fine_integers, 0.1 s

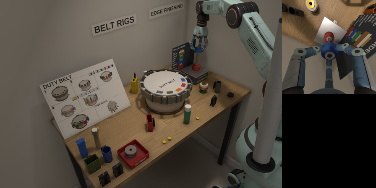R 606 -242 232, 1 0 -100, 100 5 1, 42, tips 0 -27 146, 26 15 146, -26 16 146. Camera -252 790 832, 67 -45 -59, -58 -81 -4
60648,-24211,23250,21684,22688,144,4199,0,-2679,14628,2562,1523,14628,-2610,1556,14608

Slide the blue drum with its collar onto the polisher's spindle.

60650,-24211,22505,21674,22692,149,2695,0,-1484,14212,834,628,13925,-818,745,13907
